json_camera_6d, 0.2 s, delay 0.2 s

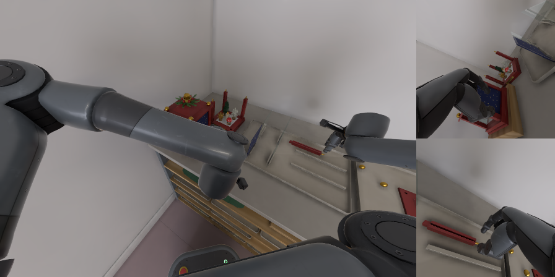R 511 35 588, 1 67 74, 73 -52 45, 12, tips 17 26 124, 25 67 125, 6 44 75, -13 40 66. L 10 13 499, -32 12 94, -34 91 -23, 17, tips 17 -23 124, 25 -69 125, 6 -44 75, -13 -40 67. Base. Camera 516, 0 -69 -72
{"right": {"position": [0.511, 0.035, 0.588], "rotation": [-0.688, -0.534, 0.492, 0.725, -0.518, 0.453], "gripper": 0.012, "thumb": [0.017, 0.026, 0.124], "index": [0.025, 0.067, 0.125], "middle": [0.006, 0.044, 0.075], "ring": [-0.013, 0.040, 0.066]}, "left": {"position": [0.010, 0.013, 0.499], "rotation": [0.884, 0.394, 0.252, -0.341, 0.912, -0.229], "gripper": 0.017, "thumb": [0.017, -0.023, 0.124], "index": [0.025, -0.069, 0.125], "middle": [0.006, -0.044, 0.075], "ring": [-0.013, -0.040, 0.067]}, "base": [0.000, 0.000, 0.000]}

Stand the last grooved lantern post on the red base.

{"right": {"position": [0.510, 0.046, 0.598], "rotation": [-0.662, -0.551, 0.508, 0.749, -0.499, 0.436], "gripper": 0.012, "thumb": [0.017, 0.026, 0.124], "index": [0.025, 0.067, 0.125], "middle": [0.006, 0.044, 0.075], "ring": [-0.013, 0.040, 0.067]}, "left": {"position": [0.009, 0.013, 0.499], "rotation": [0.884, 0.394, 0.252, -0.341, 0.912, -0.229], "gripper": 0.017, "thumb": [0.017, -0.023, 0.123], "index": [0.025, -0.069, 0.125], "middle": [0.006, -0.044, 0.075], "ring": [-0.013, -0.040, 0.066]}, "base": [0.000, 0.000, 0.000]}
